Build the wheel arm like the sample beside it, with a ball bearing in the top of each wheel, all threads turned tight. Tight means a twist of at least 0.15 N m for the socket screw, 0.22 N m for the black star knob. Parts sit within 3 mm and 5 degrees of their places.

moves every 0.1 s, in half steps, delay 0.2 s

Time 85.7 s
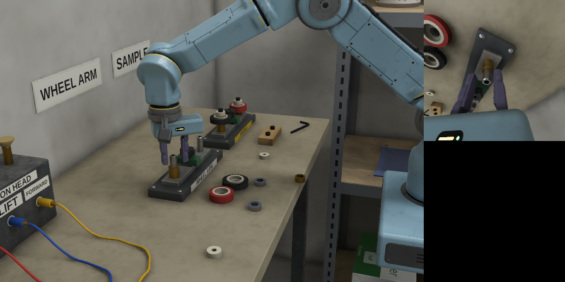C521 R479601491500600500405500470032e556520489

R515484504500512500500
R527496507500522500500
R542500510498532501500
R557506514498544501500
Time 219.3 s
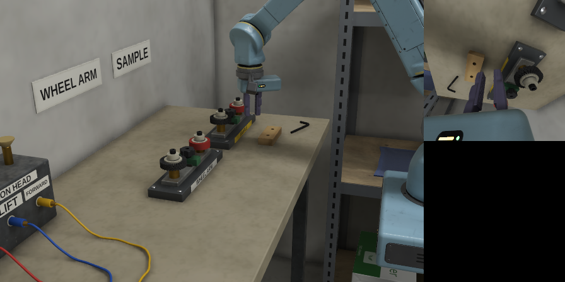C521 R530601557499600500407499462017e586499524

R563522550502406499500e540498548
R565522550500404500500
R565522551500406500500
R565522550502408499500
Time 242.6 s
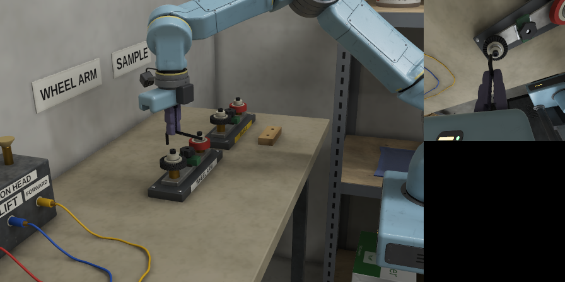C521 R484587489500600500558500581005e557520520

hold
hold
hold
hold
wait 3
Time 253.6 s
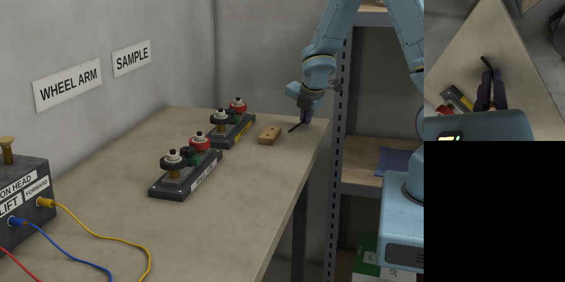C521 R570617588494594533569527433006e600499540

R502510499472496495500
R500508500471498494500
R500506500473500493500
R500504500482500495500
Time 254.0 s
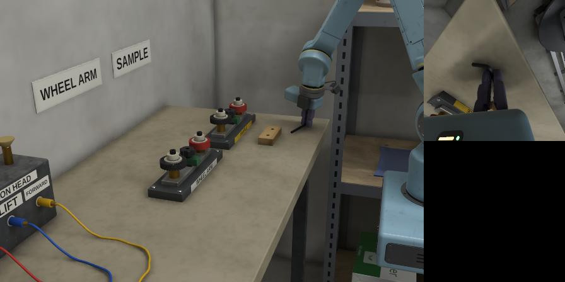C521 R571620587497599511572510431006e611504555

R500502500492500497500
hold
hold
R501500497500500500511
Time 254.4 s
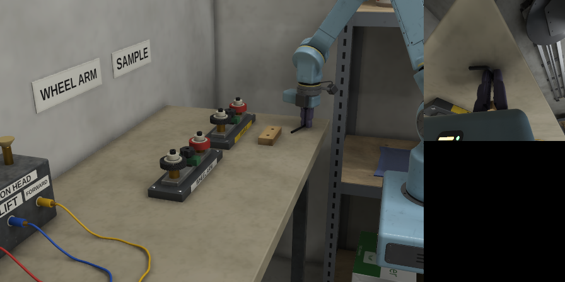C521 R570620587500600500572500430006e613506559

R503500497
hold
hold
hold
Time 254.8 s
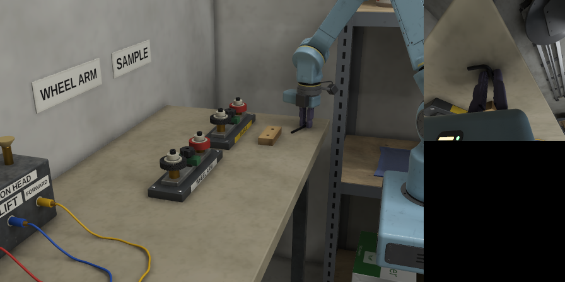C521 R571620587500600500572500430017e613505558

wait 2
R500492500
R500480500
R500462500
R500444500
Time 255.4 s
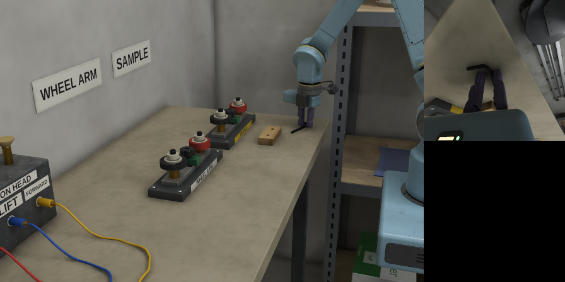C521 R571619587500600500572500430017e614504557

R500426500
R500416500
R500410500
R502414499
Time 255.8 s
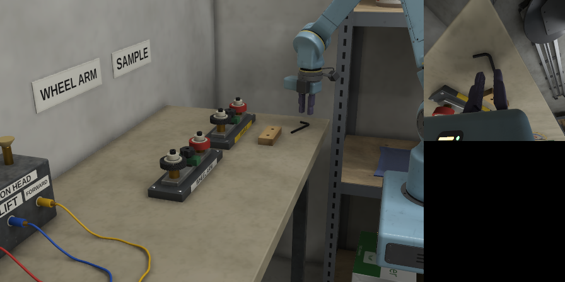C521 R571606587500600500572500430017e618498548

R499426498
R500438500
R500458500
R500474500
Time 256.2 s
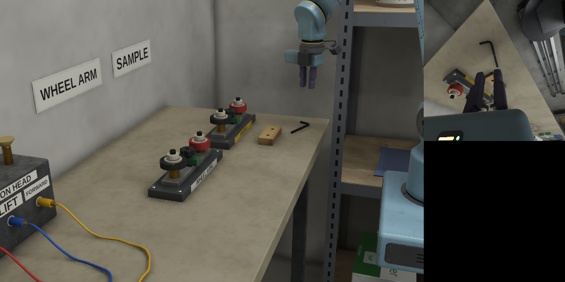C521 R571588587500600500572500430017e621493538

R500490500
hold
R500500500
hold
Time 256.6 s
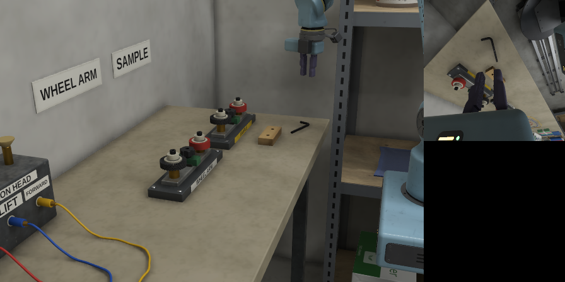C521 R571583587500600500572500430017e622493536

hold
hold
hold
hold
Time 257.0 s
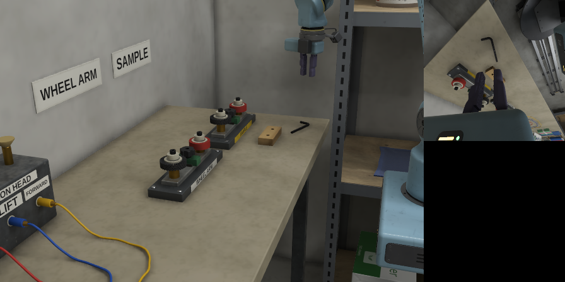C521 R571583587500600500572500430017e622493536

hold
hold
hold
hold
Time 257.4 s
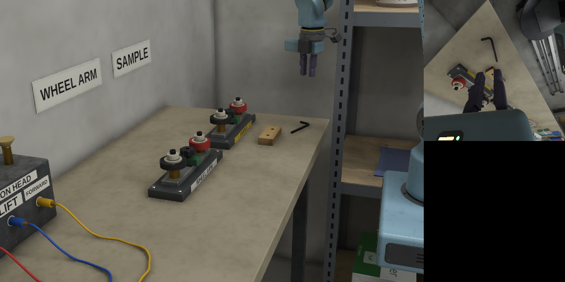C521 R571583587500600500572500430017e622493536

done
